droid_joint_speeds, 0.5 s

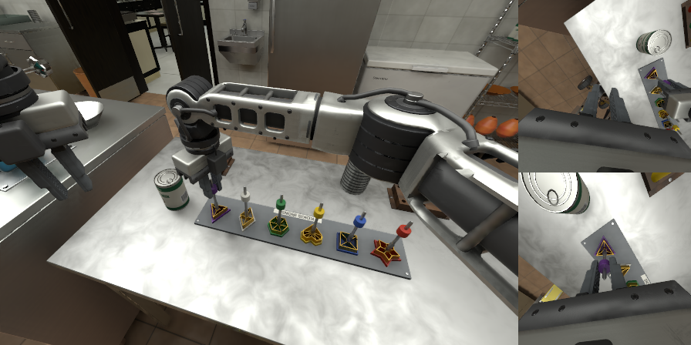R joints 88 -11 -90 62 -92 89 -163, 438 126 101, 0 0 -100, 83 -55 0, 18. L joints 131 73 -109 127 111 -99 90, 315 285 233, 0 0 -100, 59 -81 0, 20. Torso joints 256. Base. Head 3 43. Camera 123 4 451, 73 4 -68, 5 -100 0

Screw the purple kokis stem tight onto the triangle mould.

[-0.02, 0.00, 0.03, 0.00, -0.03, 0.02, 1.34, 0.91, 0.00, 0.00, 0.00, 0.00, 0.01, -0.01, 0.00, 0.82, -0.002, 0.000, 0.000, 0.000, 0.00, 0.00]
